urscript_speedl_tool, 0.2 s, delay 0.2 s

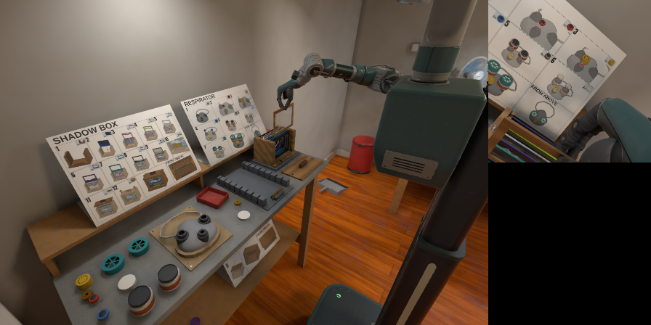R 172 321 1068, -6 100 5, -75 -8 66, 0, tips 16 38 124, 24 52 126, 7 52 124, -10 43 56, -22 41 51. Base. Camera 1447, -2 50 87, 100 4 0

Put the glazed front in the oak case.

speedl(in_tool([-0.003, 0.000, 0.054, -0.02, 0.01, 0.02]), a=5)
rq_move(255)
set_thumb([0.000, 0.000, 0.000])
set_index([0.000, 0.000, 0.000])
set_middle([0.000, 0.000, 0.000])
set_ring([0.000, 0.000, 0.000])
set_little([0.000, 0.000, 0.000])
set_base([0.000, 0.000, 0.00])
